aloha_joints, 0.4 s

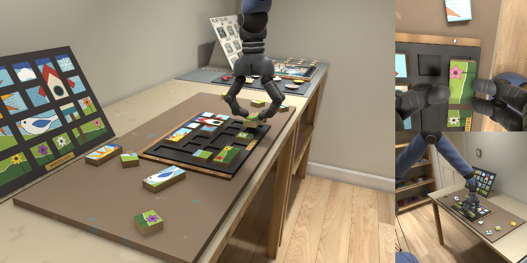R joints -3 132 -48 113 -33 29 -45, 356 -791 868, -8 11 -99, -87 48 12, 29, tips 0 -26 159, 15 25 160, -15 25 160. Torso joints 592. Base. Camera 594 104 1190, -8 -92 -38, -100 8 3
[-0.049, 2.296, -0.842, 1.965, -0.570, 0.515, -0.778, 0.19, 0.000, -0.026, 0.159, 0.015, 0.025, 0.160, -0.015, 0.025, 0.160, 0.592, 0.000, 0.000, 0.000]

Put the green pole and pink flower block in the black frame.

[-0.069, 2.284, -0.829, 1.949, -0.579, 0.534, -0.780, 0.09, 0.000, -0.021, 0.156, 0.015, 0.022, 0.159, -0.015, 0.021, 0.159, 0.592, 0.000, 0.000, 0.000]
